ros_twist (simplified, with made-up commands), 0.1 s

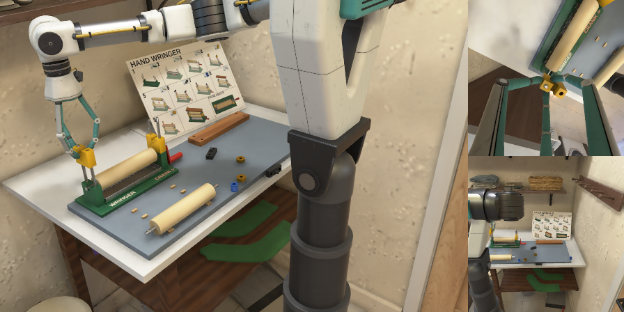R 621 127 179, -6 -1 -100, -100 -1 6, 20, tips 0 -14 198, 15 9 199, -15 9 199. Base. Camera -306 624 706, 56 -67 -49, -77 -63 -3

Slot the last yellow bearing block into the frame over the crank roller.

twist: {linear: {x: 0.000, y: 0.000, z: -0.114}, angular: {x: 0.00, y: 0.00, z: 0.00}}
gripper: {position: 0.005}
thumb: {thumb_x: 0.000, thumb_y: -0.012, thumb_z: 0.001}
index: {index_x: -0.007, index_y: 0.012, index_z: -0.005}
middle: {middle_x: 0.011, middle_y: 0.001, middle_z: -0.010}
cmd_vel: {linear: {x: 0.000, y: 0.000}, angular: {z: 0.00}}
